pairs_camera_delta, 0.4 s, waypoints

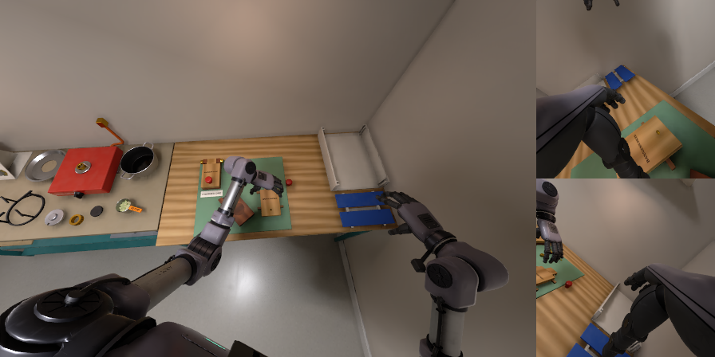R 385 117 580, -7 11 99, -21 -97 9, 96, tips 15 -12 123, 26 105 124, 5 106 125, -16 106 122, -40 102 103. L -8 70 826, 5 53 85, -100 -1 6, 96, tips 15 20 119, 27 -113 120, 5 -114 120, -17 -114 117, -41 -109 99. Base. Camera 1804, 0 -43 -90

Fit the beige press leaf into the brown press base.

R: position x=+0 y=+1 z=+0 rotation rx=+0.2 ry=-0.5 rz=+0.5 thumb thumb_x=+0 thumb_y=+0 thumb_z=+0 index index_x=+0 index_y=+0 index_z=+0 ring ring_x=+0 ring_y=+0 ring_z=+0 | L: position x=-1 y=+0 z=+1 rotation rx=+0.0 ry=-0.1 rz=+0.1 thumb thumb_x=+0 thumb_y=+0 thumb_z=+0 index index_x=+0 index_y=+0 index_z=+0 middle middle_x=+0 middle_y=+0 middle_z=+0 ring ring_x=+0 ring_y=-1 ring_z=-1 little little_x=+0 little_y=+0 little_z=+0 | base forward=+36 left=-51 turn_left=+5.7
